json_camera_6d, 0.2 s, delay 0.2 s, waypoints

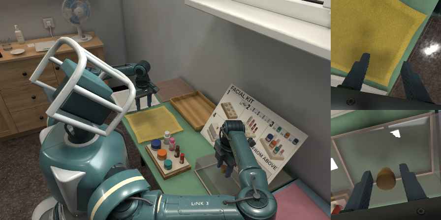R 228 233 916, -1 81 59, 40 54 -74, 43. L -107 -18 1169, -2 80 59, -82 33 -47, 50. Base. Camera 823, 1 -81 -59
{"right": {"position": [0.228, 0.233, 0.916], "rotation": [0.917, -0.230, 0.326, 0.399, 0.544, -0.739], "gripper": 0.043}, "left": {"position": [-0.107, -0.018, 1.169], "rotation": [0.568, 0.496, -0.656, -0.823, 0.325, -0.466], "gripper": 0.050}, "base": [0.000, 0.000, 0.000]}

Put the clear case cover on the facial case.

{"right": {"position": [0.228, 0.233, 0.916], "rotation": [0.917, -0.232, 0.324, 0.398, 0.542, -0.740], "gripper": 0.036}, "left": {"position": [-0.107, -0.018, 1.169], "rotation": [0.568, 0.496, -0.656, -0.823, 0.325, -0.466], "gripper": 0.050}, "base": [-0.001, 0.000, 0.000]}
